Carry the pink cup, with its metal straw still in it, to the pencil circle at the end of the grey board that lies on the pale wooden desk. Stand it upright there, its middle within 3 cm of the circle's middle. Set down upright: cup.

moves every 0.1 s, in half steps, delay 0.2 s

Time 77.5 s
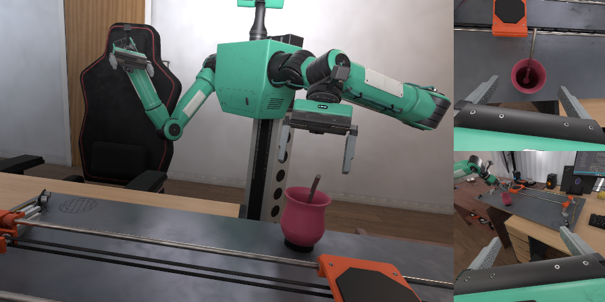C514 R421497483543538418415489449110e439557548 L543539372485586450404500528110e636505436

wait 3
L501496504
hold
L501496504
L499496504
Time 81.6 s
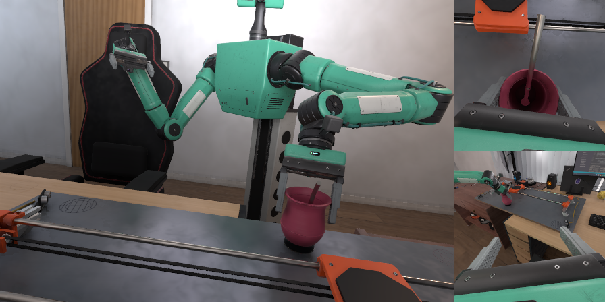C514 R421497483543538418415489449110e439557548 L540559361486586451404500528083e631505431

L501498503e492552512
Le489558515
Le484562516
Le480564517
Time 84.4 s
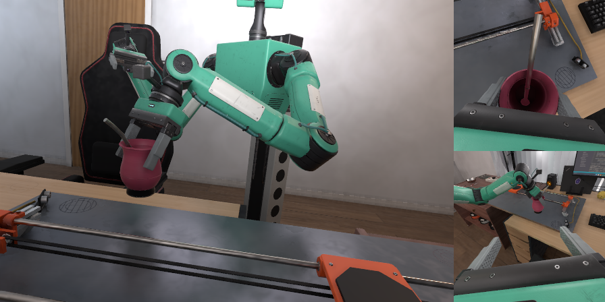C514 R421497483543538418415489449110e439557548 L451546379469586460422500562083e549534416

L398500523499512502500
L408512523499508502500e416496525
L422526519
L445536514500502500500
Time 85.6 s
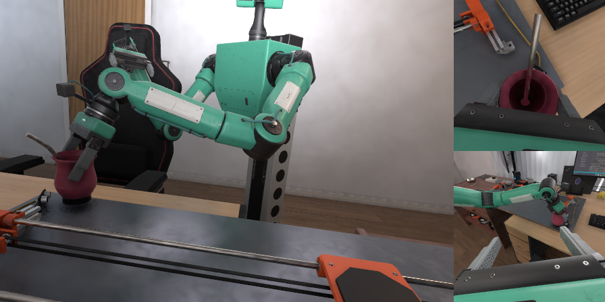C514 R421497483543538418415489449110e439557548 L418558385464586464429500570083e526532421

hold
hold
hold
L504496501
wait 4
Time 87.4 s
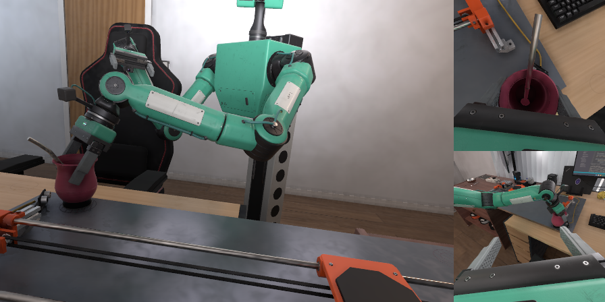C514 R421497483543538418415489449110e439557548 L418560385464586464429500570083e527533422

hold
hold
L501498503500500500527
hold
hold
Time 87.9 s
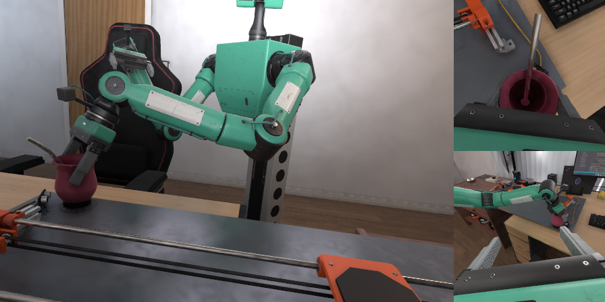C514 R421497483543538418415489449110e439557548 L418560385464586464429500570083e527533421

hold
L503492503
L506484506
L512470514
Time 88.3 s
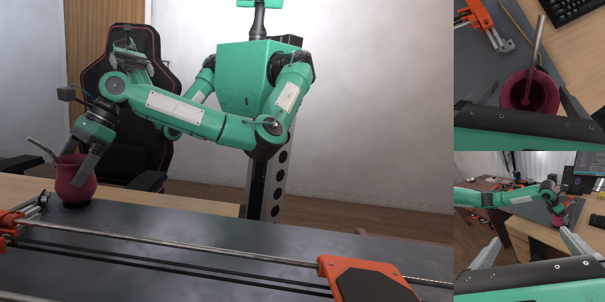C514 R421497483543538418415489449110e439557548 L418560385464586464429500570110e527533421

L520454521
L527436526
L534422532
L534416536
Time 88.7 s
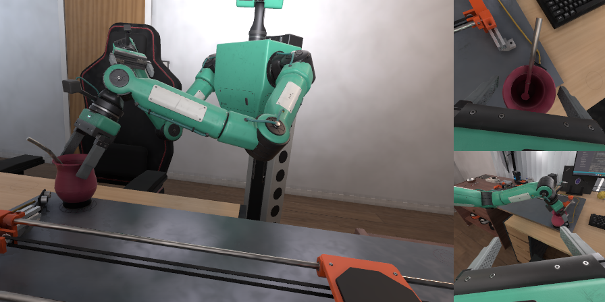C514 R421497483544538418415489449110e439557548 L421553388464586464429500570110e529532419

L534418536498500499500
L531426533e509464478
L527440528e509462478
L521454519
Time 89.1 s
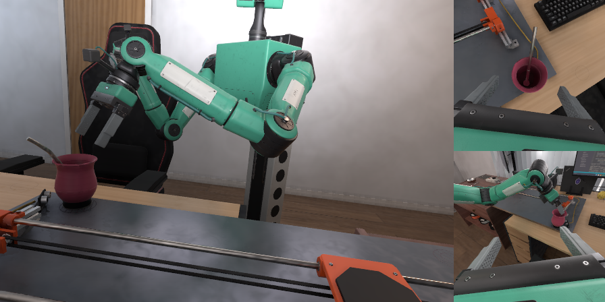C514 R421497483544538418415489449110e439557548 L428536395464586463429500570110e532527415

L512470514
L507482511
hold
hold
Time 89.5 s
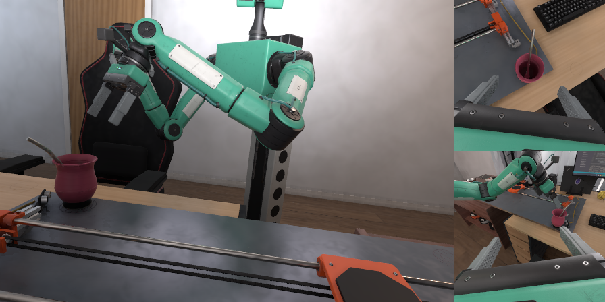C514 R421497483544538418415489449110e439557548 L432528398464586463428500570110e533523413

hold
hold
hold
hold
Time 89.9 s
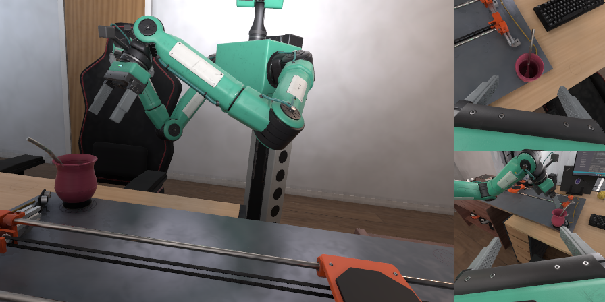C514 R421497483543538418415489449110e439557548 L432528399464586463428500570110e533523413

hold
hold
hold
hold
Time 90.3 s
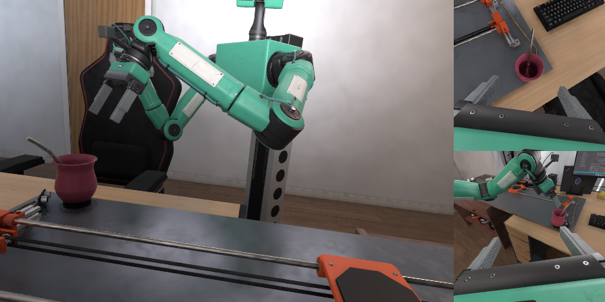C514 R421497483543538418415489449110e439557548 L432528399464586463428500570110e533523413

hold
hold
hold
hold
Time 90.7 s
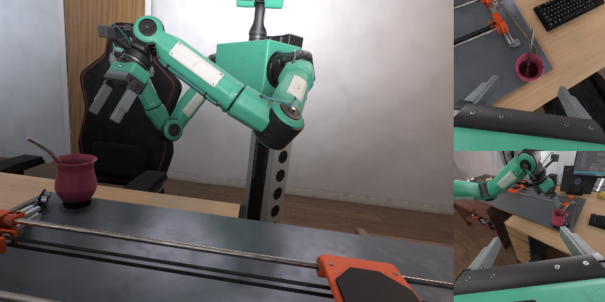C514 R421497483543538418415489449110e439557548 L432528399464586463428500570110e533523413

done
